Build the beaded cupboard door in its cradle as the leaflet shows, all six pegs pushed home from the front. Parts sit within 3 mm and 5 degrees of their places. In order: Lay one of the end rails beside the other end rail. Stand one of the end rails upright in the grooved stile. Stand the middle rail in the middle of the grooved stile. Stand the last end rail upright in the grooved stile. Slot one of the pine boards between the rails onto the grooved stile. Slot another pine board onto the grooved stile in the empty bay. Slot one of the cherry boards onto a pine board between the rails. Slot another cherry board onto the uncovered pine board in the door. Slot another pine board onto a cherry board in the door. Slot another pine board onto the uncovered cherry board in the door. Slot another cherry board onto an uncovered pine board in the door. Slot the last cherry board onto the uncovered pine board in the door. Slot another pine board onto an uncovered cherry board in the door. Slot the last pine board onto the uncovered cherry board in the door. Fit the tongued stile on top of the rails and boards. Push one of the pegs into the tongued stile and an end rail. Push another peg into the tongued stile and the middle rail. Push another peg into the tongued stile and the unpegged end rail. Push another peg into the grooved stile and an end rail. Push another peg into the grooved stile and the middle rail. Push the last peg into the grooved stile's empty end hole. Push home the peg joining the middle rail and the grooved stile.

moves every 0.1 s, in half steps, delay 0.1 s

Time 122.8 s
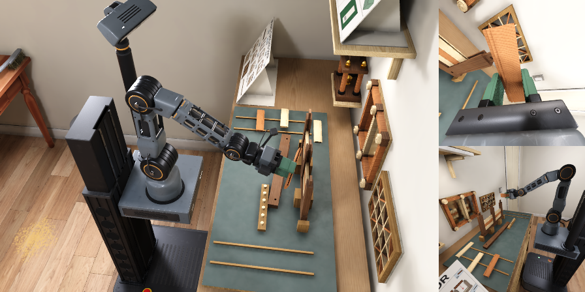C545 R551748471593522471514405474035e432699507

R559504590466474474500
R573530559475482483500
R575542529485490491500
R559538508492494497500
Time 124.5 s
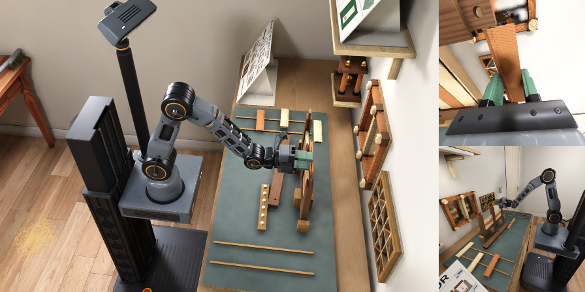C545 R571762489599499487499400500035e461704503

R498516501
R500512500
R500508500
R500506500
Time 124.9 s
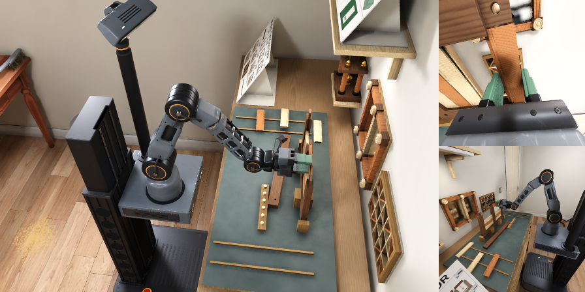C545 R571765489599499487499400500035e462704503

hold
hold
hold
R500512500
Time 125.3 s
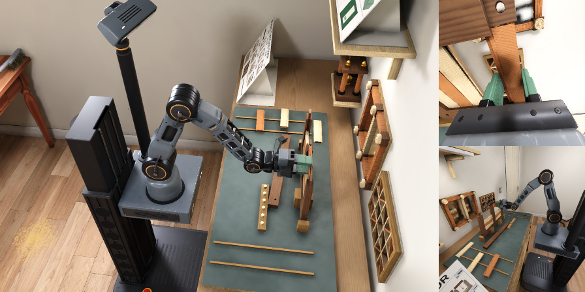C545 R571766489599499487499400500035e463705503

R500526500
R502538499499500498500
R499544498
R499534498
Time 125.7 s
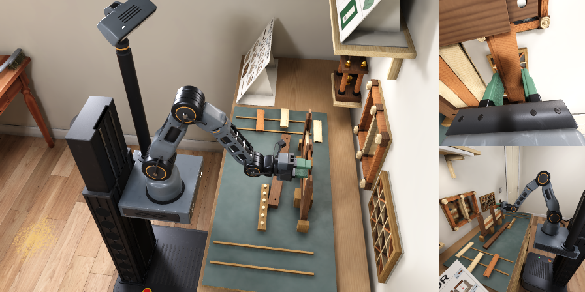C545 R571773489599499487499400501035e469708502

R500518500500500500510
R500508500500500500504
hold
R496500500
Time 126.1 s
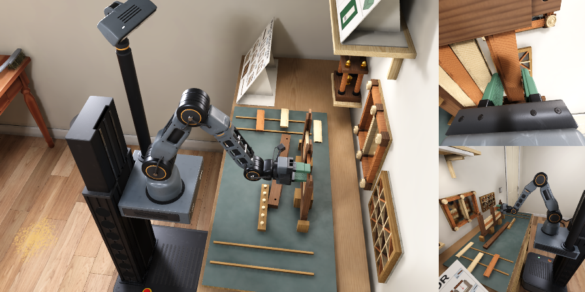C545 R571776489599498487498400501041e471709502

R489504501
R478502504
R461500507
R444500508
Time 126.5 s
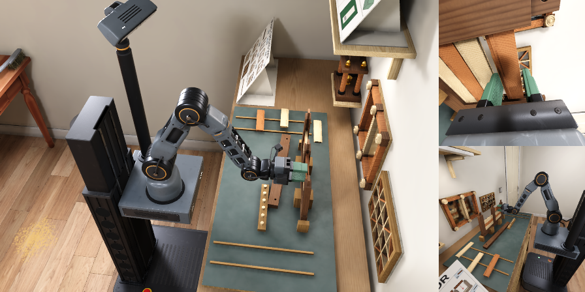C545 R566776489599498487499400501039e468707502

R437500507
R446500507
R462500504
R481500502
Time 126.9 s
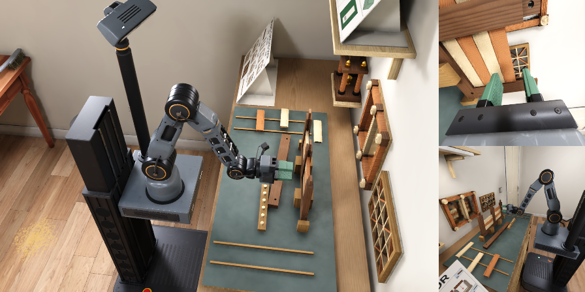C545 R554776491599499487499400501039e461704503

hold
hold
hold
B498500498
B491500491
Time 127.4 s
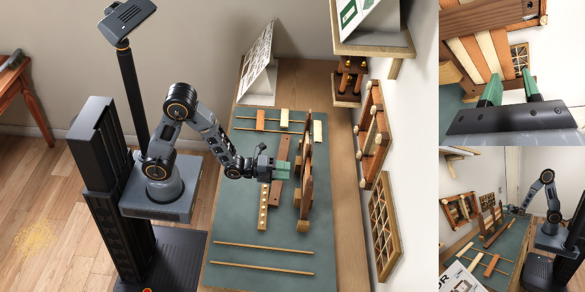C545 R553776491599498487499400501039e461704503

B482500481
B473501470
B464501460
R499500498 B456502453
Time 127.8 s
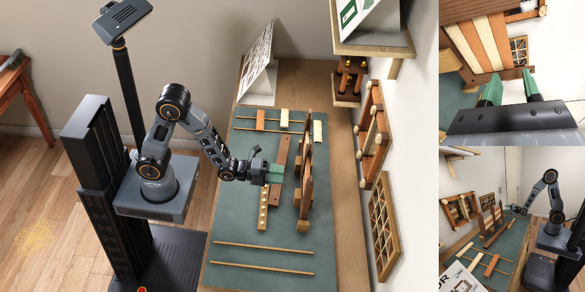C545 R543776483598499480499400501039e449704502

B449503447
B444503441
R497498499 B439504437
B435504433
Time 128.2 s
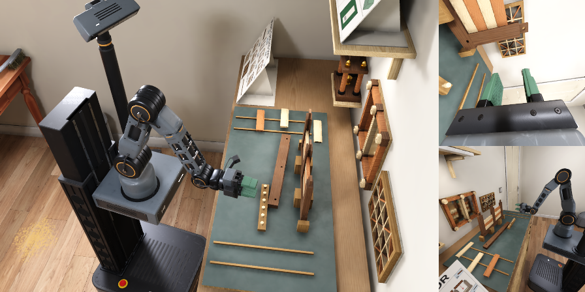C545 R518776469594498466499400501039e431704501

B433504430
B433504430
B433505429
R500500500 B435505432
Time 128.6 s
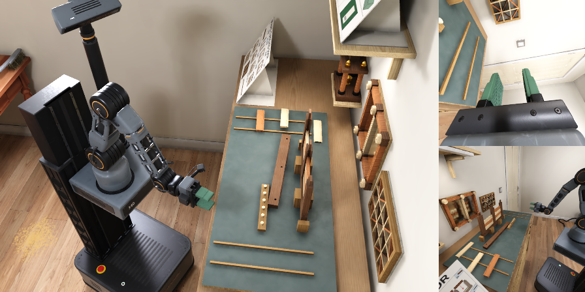C545 R479776456584498446499400501039e400704506

B439504438
B443503443
B449503447
B455503453
